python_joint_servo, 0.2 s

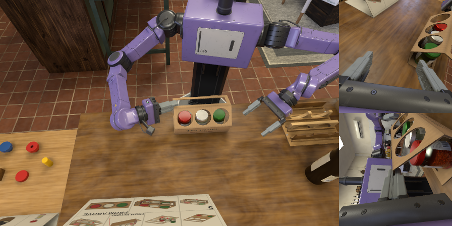R joints 61 45 123 79 111 121 -52, 466 -139 113, -56 82 -10, 29 8 -96, 2. L joints 120 84 64 131 91 41 -18, 486 175 107, 52 -64 -56, -78 -63 0, 94. Torso joints 603. Base. Camera 947 -49 793, -54 -12 -83, -20 98 -2
right.servo_j([1.060, 0.793, 2.154, 1.384, 1.946, 2.119, -0.902])
right.gripper.move(0.002)
left.servo_j([2.091, 1.465, 1.121, 2.290, 1.581, 0.711, -0.317])
left.gripper.move(0.094)
torso.move(0.603)
base.move(0.000, 0.000, 0.000)

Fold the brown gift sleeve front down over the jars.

right.servo_j([1.027, 0.851, 2.175, 1.474, 1.912, 2.029, -1.148])
right.gripper.move(0.003)
left.servo_j([2.092, 1.465, 1.121, 2.290, 1.581, 0.712, -0.317])
